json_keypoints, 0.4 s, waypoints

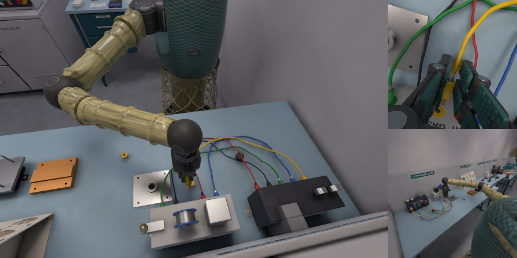R 787 -82 97, 3 1 -100, -7 100 1, 14. Base. Camera 1010 -97 692, -56 8 -82, 10 99 3
{"arm": {"points": [784.1, -83.5, 216.7, 788.7, -99.3, 96.6, 786.2, -65.0, 96.9]}, "base": [0.0, 0.0, 0.000]}

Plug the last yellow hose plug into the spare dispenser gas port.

{"arm": {"points": [822.0, -78.0, 189.2, 821.3, -88.7, 69.2, 819.5, -68.6, 69.1]}, "base": [0.2, 0.0, 0.000]}
